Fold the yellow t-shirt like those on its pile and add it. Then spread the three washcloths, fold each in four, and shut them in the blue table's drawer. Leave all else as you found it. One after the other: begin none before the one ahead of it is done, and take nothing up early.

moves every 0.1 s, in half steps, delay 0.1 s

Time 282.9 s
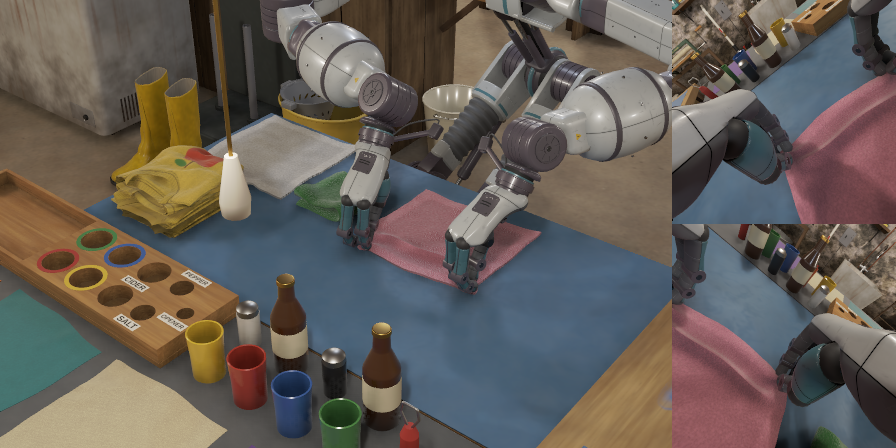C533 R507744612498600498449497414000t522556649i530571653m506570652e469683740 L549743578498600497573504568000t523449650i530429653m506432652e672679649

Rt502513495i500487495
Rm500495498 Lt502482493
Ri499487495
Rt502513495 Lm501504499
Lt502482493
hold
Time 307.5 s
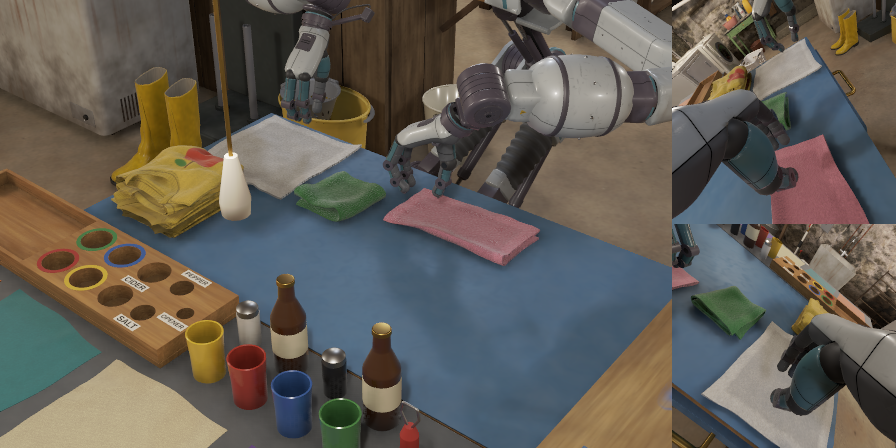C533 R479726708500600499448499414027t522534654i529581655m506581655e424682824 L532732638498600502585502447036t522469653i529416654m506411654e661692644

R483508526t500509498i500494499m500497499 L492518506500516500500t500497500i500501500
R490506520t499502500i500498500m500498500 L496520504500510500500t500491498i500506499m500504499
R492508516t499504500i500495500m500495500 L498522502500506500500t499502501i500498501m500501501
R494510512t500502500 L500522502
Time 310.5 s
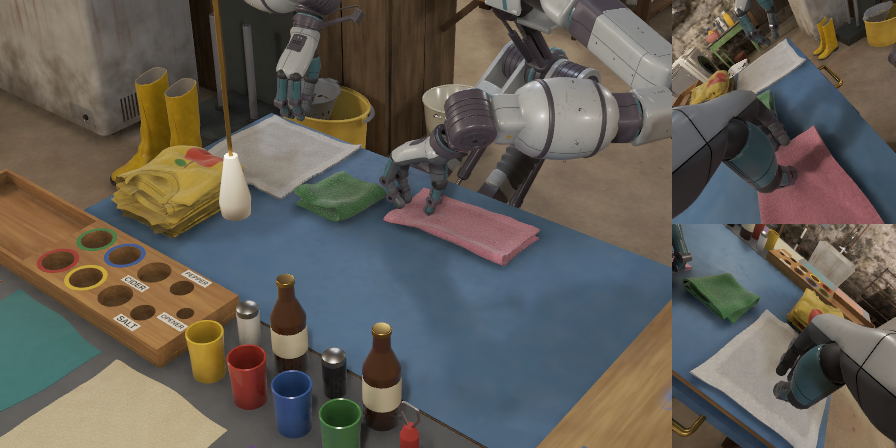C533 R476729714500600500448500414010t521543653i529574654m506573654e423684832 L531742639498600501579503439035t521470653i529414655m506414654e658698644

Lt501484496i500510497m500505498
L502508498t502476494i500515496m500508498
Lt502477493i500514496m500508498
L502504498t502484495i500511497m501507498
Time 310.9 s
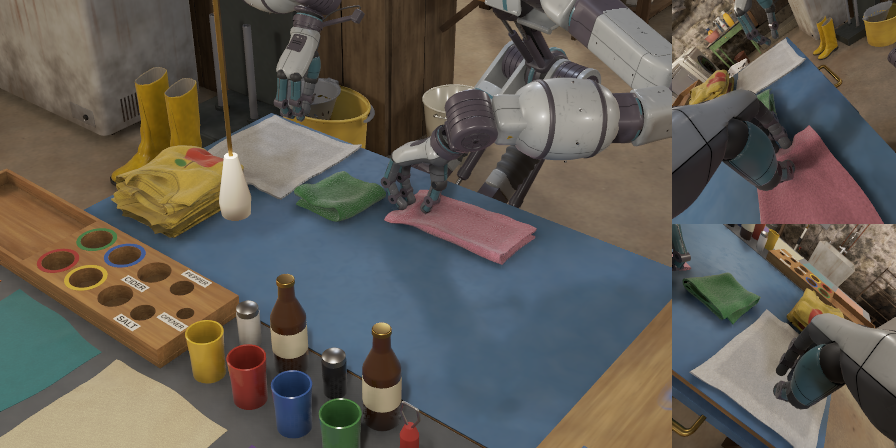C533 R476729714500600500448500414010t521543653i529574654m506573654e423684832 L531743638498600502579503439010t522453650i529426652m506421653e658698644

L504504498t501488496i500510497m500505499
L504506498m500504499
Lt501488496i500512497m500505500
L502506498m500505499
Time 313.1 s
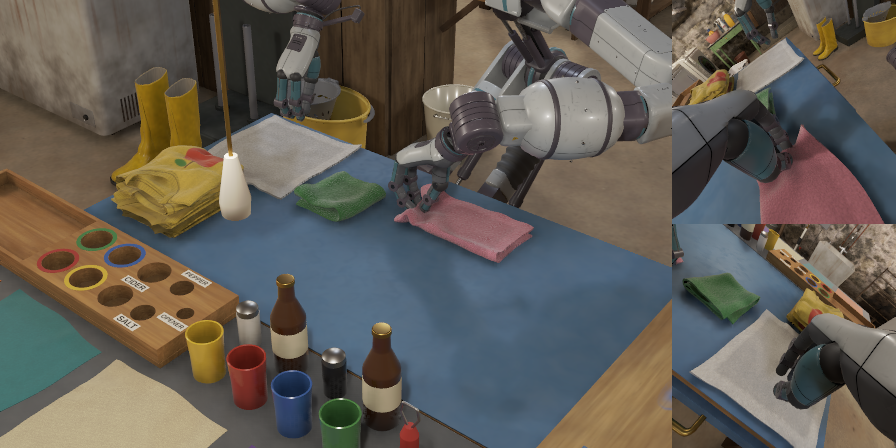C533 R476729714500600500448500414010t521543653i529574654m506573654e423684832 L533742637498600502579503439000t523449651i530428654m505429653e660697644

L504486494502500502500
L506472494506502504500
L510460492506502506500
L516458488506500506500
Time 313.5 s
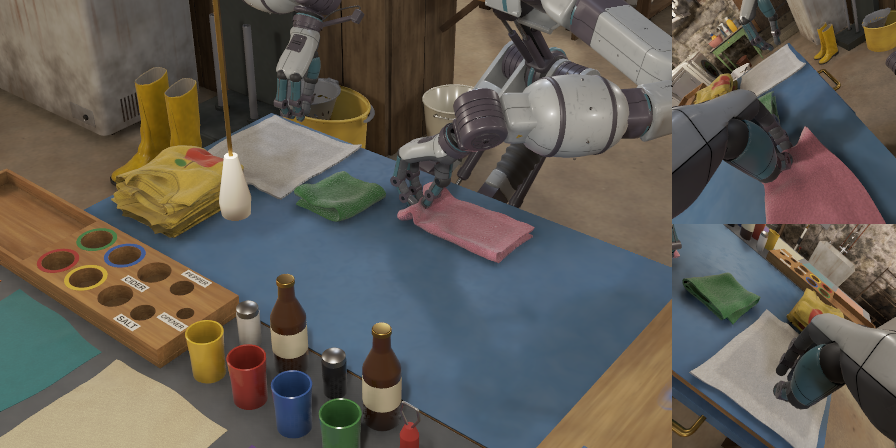C533 R476729713500600500448500414010t521543653i529574654m506573654e423684832 L534737636495600505578507438000t523449651i530428654m505430653e662694645

L520460482508500506500
L522464480508502508500
L526468479508502508500
L526472481506500506500
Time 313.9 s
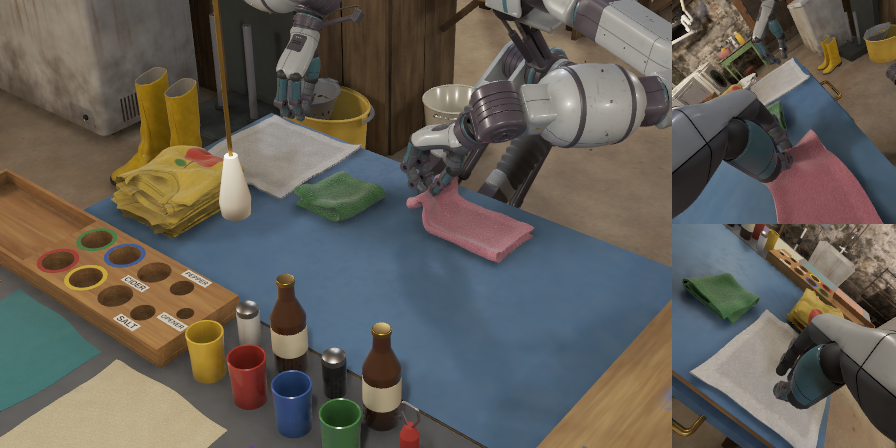C533 R476729713500600500448500414010t521543653i529574654m506573654e423684832 L539729632489599510577515438000t523448651i530428654m505431653e666688646

L524480483506500504500
L516488488504500504500
L508494492
hold
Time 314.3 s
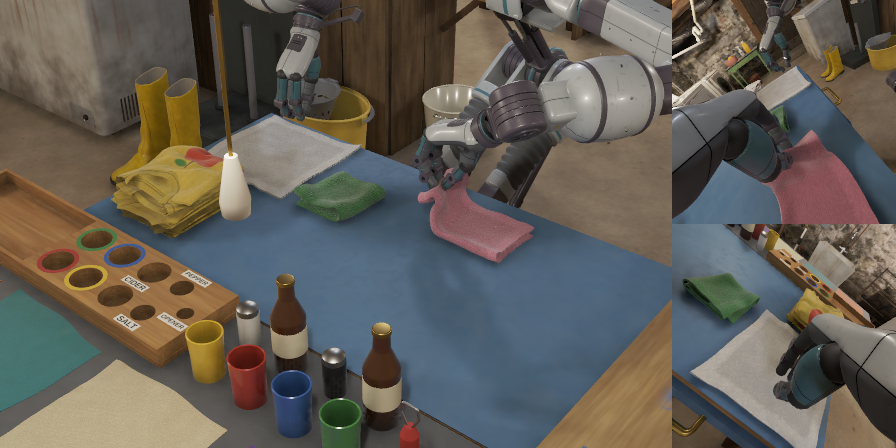C533 R476729714500600500448500414010t521543653i529574654m506573654e423684832 L543725630486598512577519439000t523448651i530428654m505431653e670683648

hold
hold
L508498496502500502500
L518494488504500504500
L528492481506500506500
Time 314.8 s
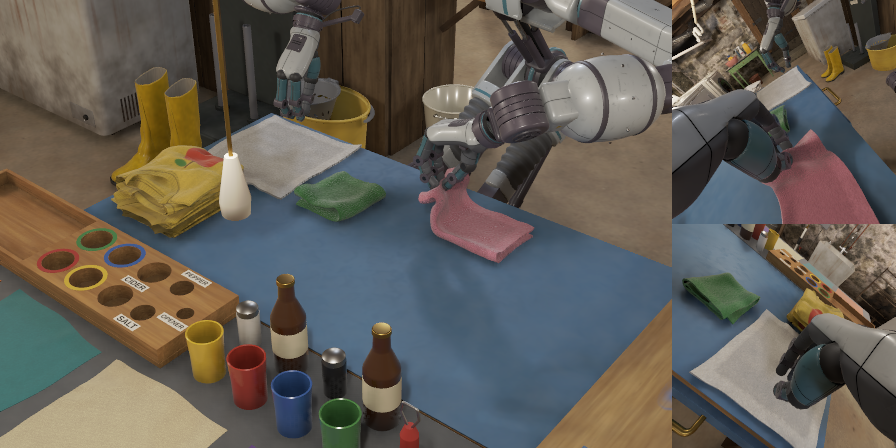C533 R476729714500600500448500414010t521543653i529574654m506573654e423684832 L543725630486598513577519439000t523448651i530428654m505431653e670682648

L535494475508500508500
L541498471508500508500
L541502469508502508500
L541512469508502508500
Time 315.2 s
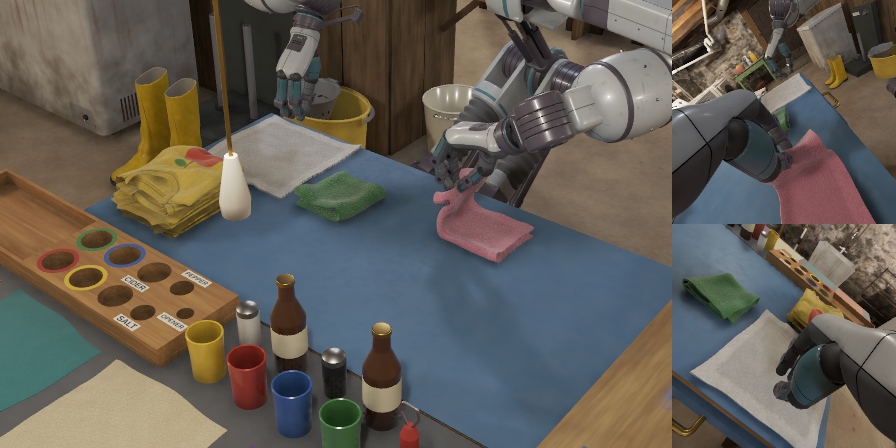C533 R476729714500600500448500414010t521543653i529574654m506573654e423684832 L550724625480596517575527440000t523448651i530428654m505431653e674672650

L539520471508502510500
L537528473510500510500
L531536477510500508500
L524540483508502508500
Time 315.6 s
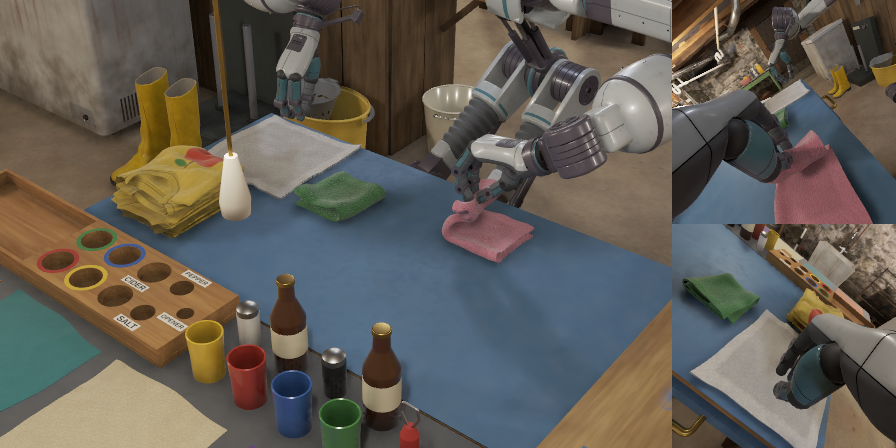C533 R476729714500600500448500414010t521543653i529574654m506573654e423684832 L558727619473593523572536441000t523448651i530428654m505431653e676667652

L518540486506502508500
L512534490506500506500
L508528496504500504500
L504516500
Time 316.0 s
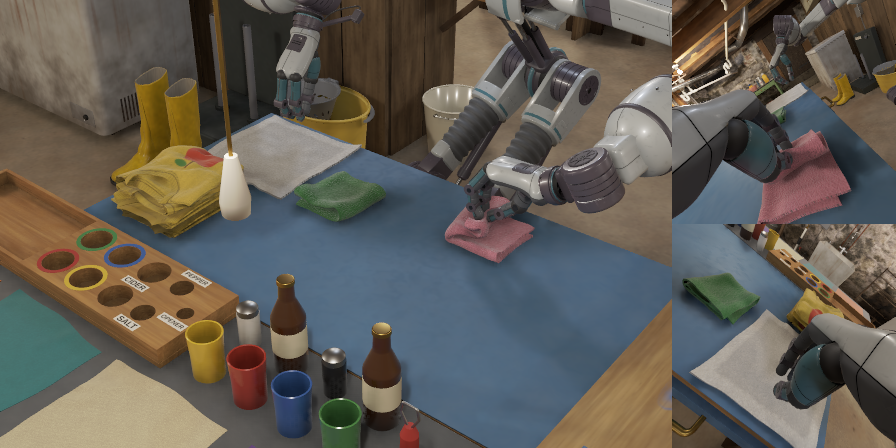C533 R476729713500600500448500414010t521543653i529574654m506573654e423684832 L563736616467590529569544443000t523448650i530428654m505431653e676670651

L500506500
hold
hold
L498498496
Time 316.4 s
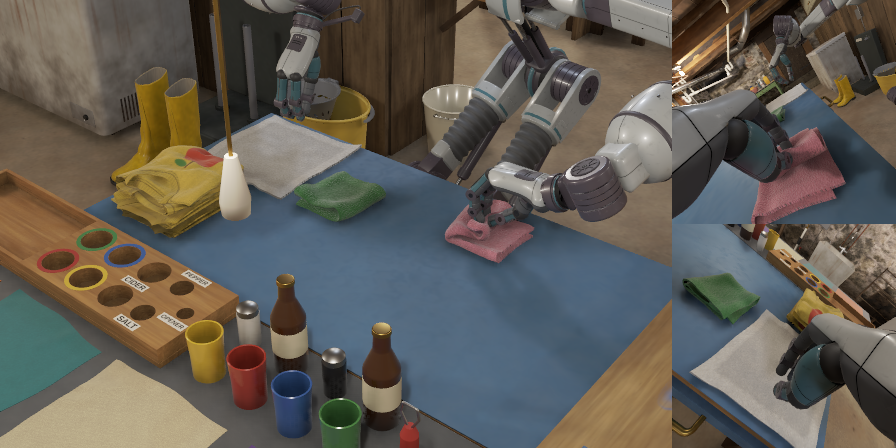C533 R476729714500600500448500414010t521543653i529574654m506573654e423684832 L563737616467590529569544443000t523448650i530428654m505431653e676670651

L494498494
L494500494
L494502494
Lt501488496i500514496m501504499
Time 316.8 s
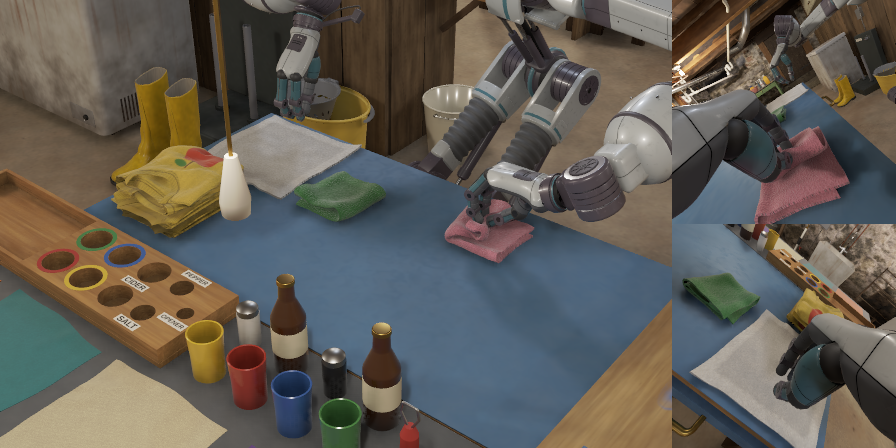C533 R476729714500600500448500414010t521543653i529574654m506573654e423684832 L562737615467590529569544443000t523448650i530428654m505431653e675672651

Lt499501500i500505498m501499500
Lt499510502i500498500m500495501
Lt498511502m500494501
Lt498510502i500497500
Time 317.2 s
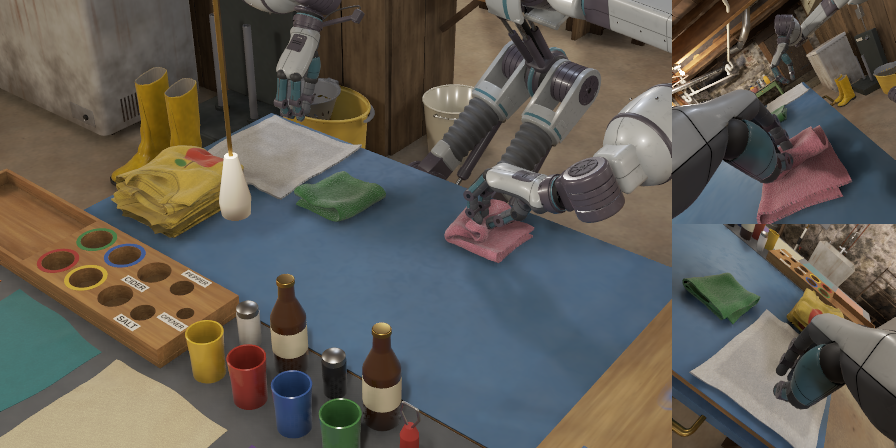C533 R476729714500600500448500414010t521543653i529574654m506573654e423684832 L562737614467590529569544443002t523451651i530428654m506429653e675673651

Lt499508502i500497500m500497501
L500500500i500496500m500497500
L500496500t500501500i500496500m500498500
L502492498t500502499i500494500m500496500
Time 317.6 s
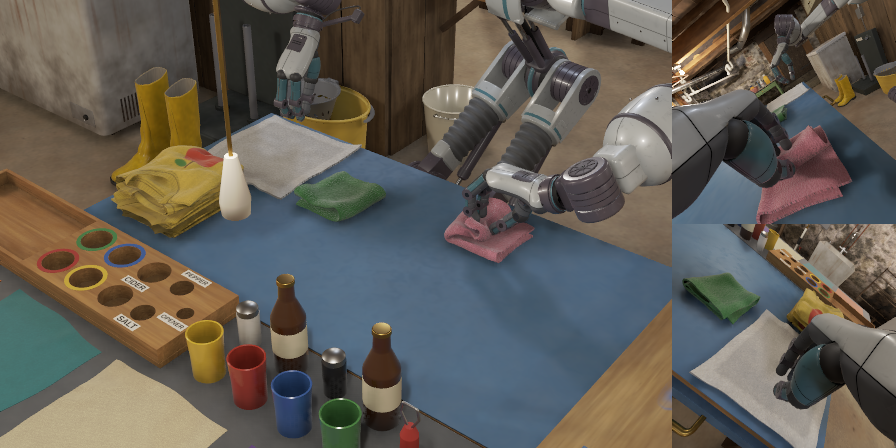C533 R476729714500600500448500414010t521543653i529574654m506573654e423684832 L562737614467590529569544443019t521463654i530422654m506423654e675673651

L504490498
L504486496i500499500
L504482496
L502474496494500492500i500502500
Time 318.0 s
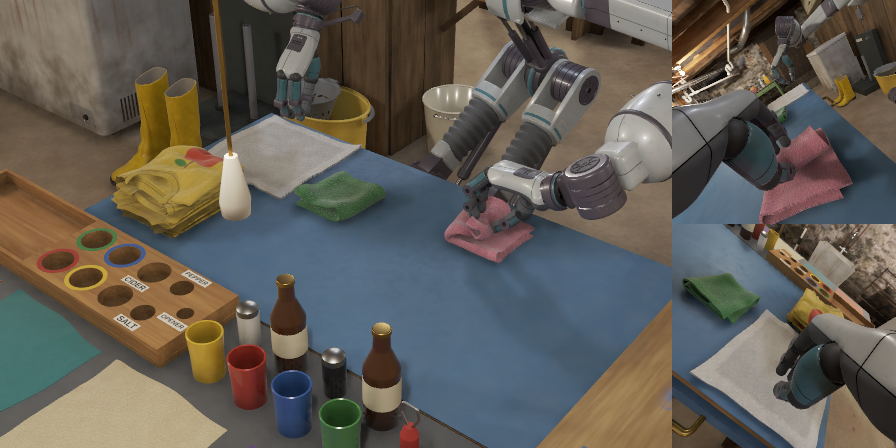C533 R476729714500600500448500414010t521543653i529574654m506573654e423684832 L562734614467590529569544443025t521464653i530418654m506420654e675671651

L498466500486500486500t500499500m500502500
L494462504482500482500t501500500i500499500m500501500
L490464510480500480500t501493499i500504499m500502499
L486472514480502480500t500500501i500501500m500501500
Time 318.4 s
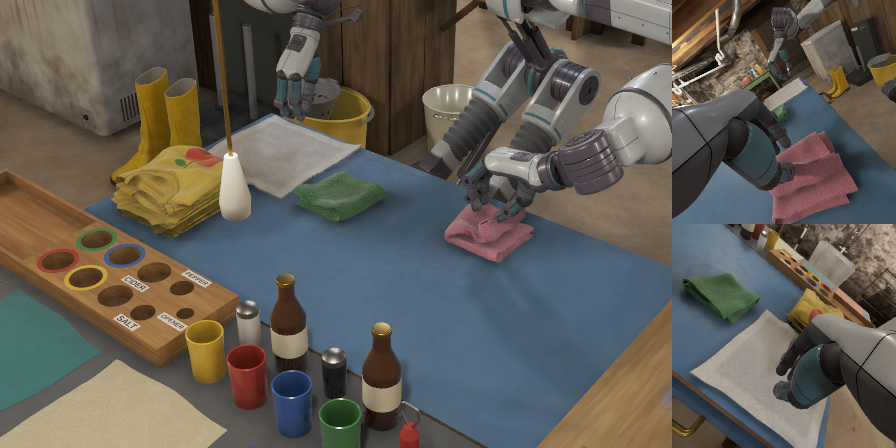C533 R476729713500600500448500414010t521543653i529574654m506573654e423684832 L562728613475594522573533440023t521464653i530419654m506421654e676668652

L484480516482502482500t500497500i500504500m500503500
L488490510490500488500t500499501
Lt501493498i500503499m500502499
Lt501484495i500509497m500505498
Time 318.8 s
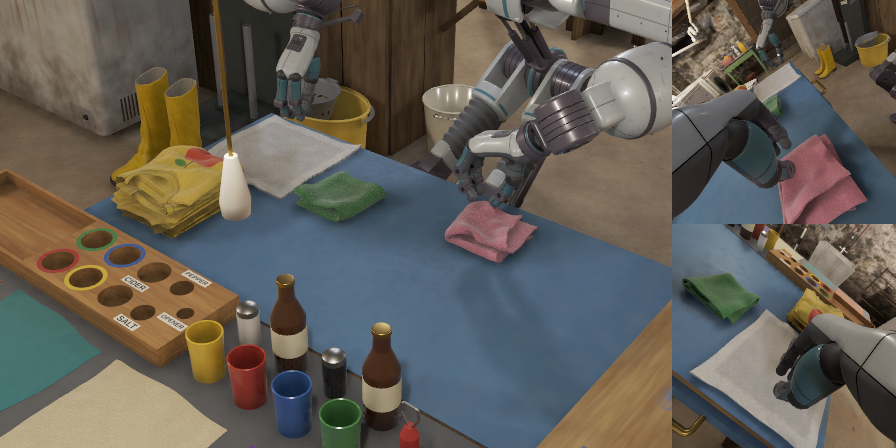C533 R476729714500600500448500414010t521543653i529574654m506573654e423684832 L560724616488599511575516436017t522461653i530423654m506424654e675669651

Lt500501500i500499500m500499500
Lt499507502
L502500500t499510503i500495502
L504500502498502498500t500506501i500497501m500496501
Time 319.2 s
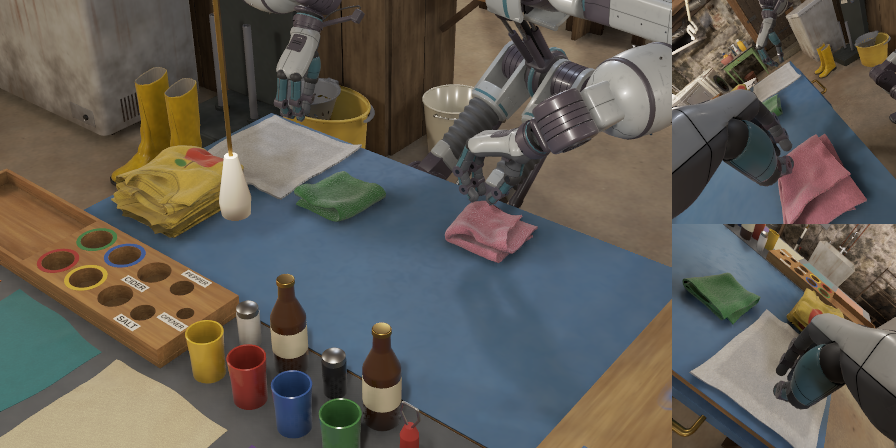C533 R476729714500600500448500414010t521543653i529574654m506573654e423684832 L560724616488599511576516436015t522459653i530424654m506424654e675669651

L508500502496502498500t500504500i500497500
L512502502496504498500t500502500i500499500m500498500
L516502504496504496500t500504500i500496500m500496500
L516506506496504496500t500502500i500498500m500498500
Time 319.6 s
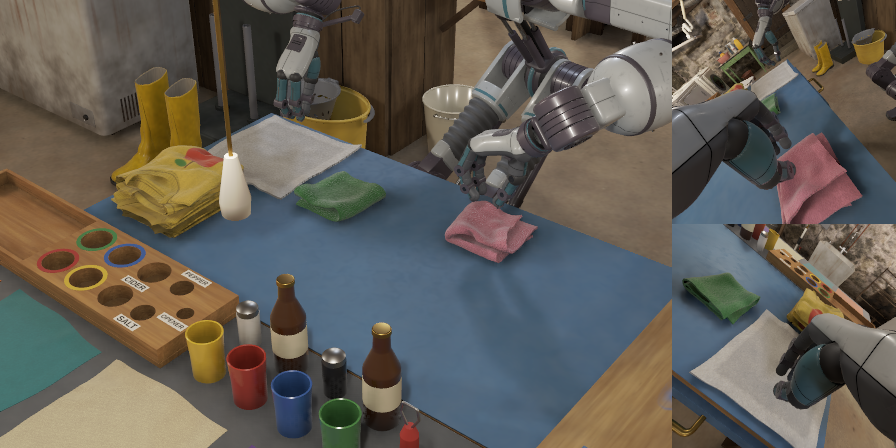C533 R476729714500600500448500414010t521543653i529574654m506573654e423684832 L562724616490599509574513434022t521463653i530421654m506421654e676666652

L516506506496504496500t500505500i500495500m500495500
L518508506498504496500t500502500i500499500m500499500
L520510504496504496500t500505500i500496500m500496500
L522512504496504496500t500502500i500498500m500499500
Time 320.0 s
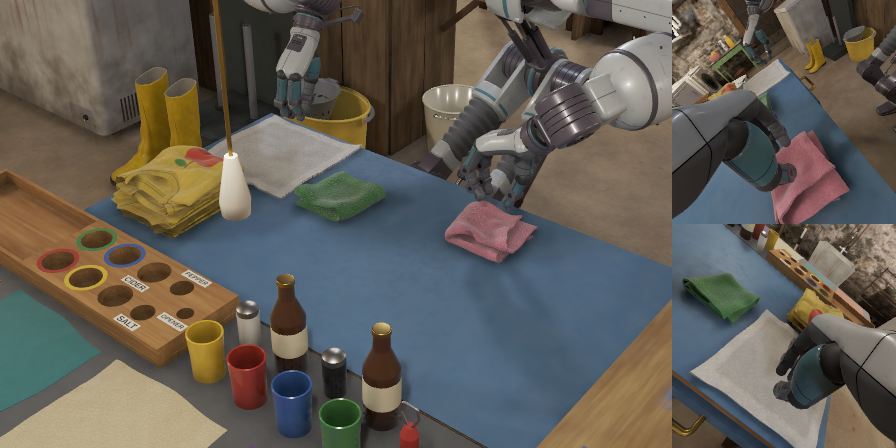C533 R476729714500600500448500414010t521543653i529574654m506573654e423684832 L566726617494600506573509432030t521467653i530417654m506417654e678662654

L524520507t500505500i500495500m500495500e510480510
L526532509502500502500t500501500i500499500m500498500
L520540506t500504500i500496500m500496500
L512540504502500502500t500506500i500495500m500495500
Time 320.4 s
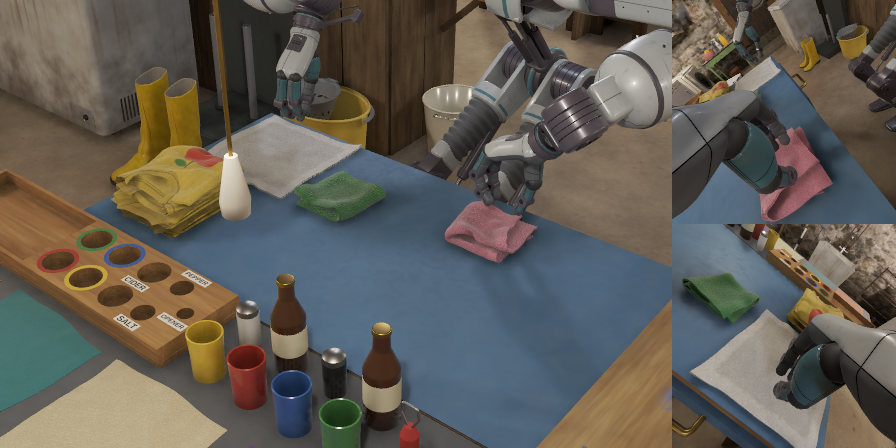C533 R476729714500600500448500414010t521543653i529574654m506573654e423685832 L571731619494600505572508431037t521471653i530413654m506413654e680657656

L506536502m500495500
L502528500i500497500
L500514500
hold
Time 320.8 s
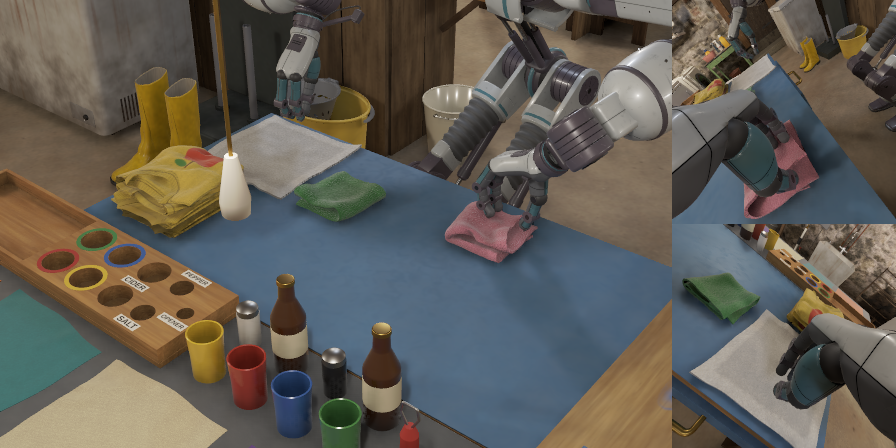C533 R476729713500600500448500414010t521543653i529574654m506573654e423685832 L572738619493600506572509431048t521476653i530408654m506408654e679658655

hold
hold
hold
L500502500
L500504500
